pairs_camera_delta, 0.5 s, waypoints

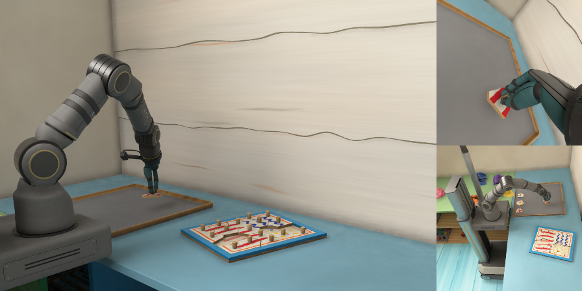R -216 142 1641, 3 99 10, 3 -11 99, 3, tips 12 33 104, 19 47 106, 2 49 106. Base. Camera 1228, -3 -99 -16

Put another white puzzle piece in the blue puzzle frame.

position x=+135 y=+21 z=-157 rotation rx=+1.8 ry=+16.3 rz=+2.2 grip=-3 thumb thumb_x=-2 thumb_y=+7 thumb_z=-2 index index_x=+0 index_y=-1 index_z=+0 middle middle_x=+1 middle_y=-6 middle_z=-3 | base forward=+0 left=+0 turn_left=+0.0
